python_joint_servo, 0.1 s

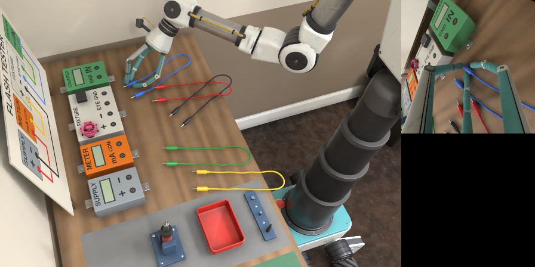R joints 9 1 40 90 28 -74 122, 526 -456 12, 63 16 -76, -74 -20 -65, 20, tips 0 -19 200, 15 4 198, -15 4 198. Torso joints 526. Base. Camera 616 389 981, -21 -51 -84, -95 31 5
arm.servo_j([0.149, 0.013, 0.692, 1.573, 0.494, -1.286, 2.134])
arm.gripper.move(0.020)
arm.move_thumb(0.000, -0.019, 0.200)
arm.move_index(0.015, 0.004, 0.198)
arm.move_middle(-0.015, 0.004, 0.198)
torso.move(0.526)
base.move(0.000, 0.000, 0.000)

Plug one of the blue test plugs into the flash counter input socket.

arm.servo_j([0.152, 0.015, 0.691, 1.551, 0.492, -1.275, 2.129])
arm.gripper.move(0.014)
arm.move_thumb(0.000, -0.014, 0.200)
arm.move_index(0.012, 0.007, 0.199)
arm.move_middle(-0.011, 0.006, 0.199)
